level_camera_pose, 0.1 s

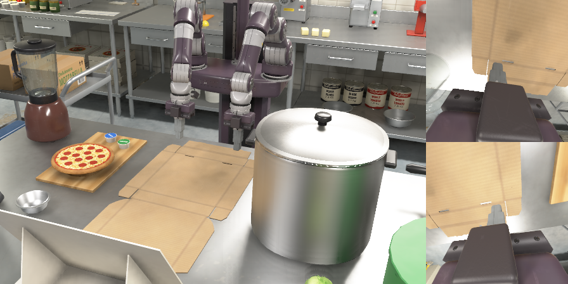R -114 738 1526, -4 99 -10, -93 0 38, 0. L 91 740 1445, -4 99 -11, -93 0 37, 0. Base. Camera 1681, 0 45 89, 100 -1 0
R472684632496599490407500538000 L523685611496599489407500537000 B500500500

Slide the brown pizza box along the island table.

R471685631496599490407500538000 L523686611
